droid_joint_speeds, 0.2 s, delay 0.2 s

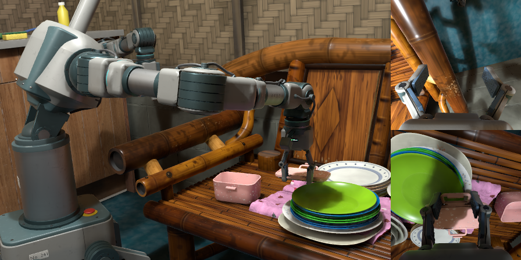R joints 113 75 -93 92 88 -79 -17, 555 -490 135, 0 1 -100, -57 82 1, 52. L joints 120 48 -75 135 99 -101 88, 424 158 281, 0 0 -100, 0 100 0, 96. Torso joints 21. Base. Camera -199 -1374 577, 45 86 -25, 87 -48 -7

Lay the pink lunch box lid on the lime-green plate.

[-0.01, -0.17, -0.11, -0.63, 0.14, 0.12, -0.47, 0.54, 0.00, 0.00, 0.00, 0.00, 0.00, 0.00, 0.00, 0.00, 0.001, 0.000, 0.000, 0.00]
